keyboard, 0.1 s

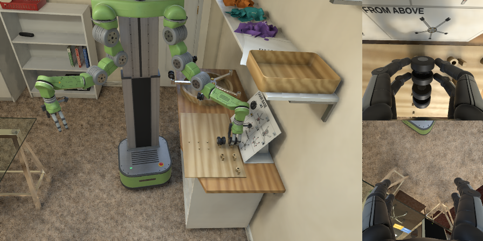R -637 1003 1098, 0 100 0, 69 0 -73, 126, tips 18 -74 147, 18 74 147, -18 74 147, -18 -74 147. L 409 1125 1141, 0 100 0, 4 0 -100, 48, tips 19 32 147, 18 -32 146, -18 -32 147, -18 32 146. Base. Camera 1978, 5 65 76, 100 -7 0

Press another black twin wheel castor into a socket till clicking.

L> x47 thumb 0 -16 -7 index 0 22 -11 middle 0 22 -12 ring 0 -23 -11
